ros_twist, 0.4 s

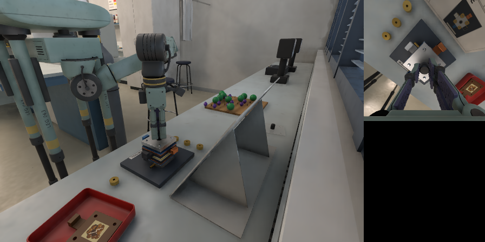R 607 -2 120, 0 0 -100, 70 -71 0, 20. Base. Camera 953 -372 386, -52 75 -42, 82 57 -1

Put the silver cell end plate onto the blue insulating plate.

twist: {linear: {x: 0.001, y: 0.000, z: -0.017}, angular: {x: 0.00, y: 0.00, z: 0.00}}
gripper: {position: 0.000}
cmd_vel: {linear: {x: 0.000, y: 0.000}, angular: {z: 0.000}}
